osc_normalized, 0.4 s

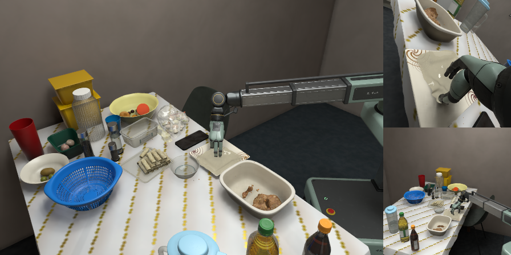R 841 158 773, 0 -1 -100, 7 100 -1, 52, tips 14 11 124, 23 78 125, 6 80 125, -10 41 60. Camera 822 1217 1614, 11 -82 -56, -99 -10 -5

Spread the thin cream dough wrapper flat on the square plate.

[-0.040, -0.067, 0.071, 0.008, -0.003, -0.129, -0.08, 0.000, 0.000, 0.000, 0.000, 0.000, 0.000, 0.000, 0.000, 0.000, 0.000, 0.000, 0.000]
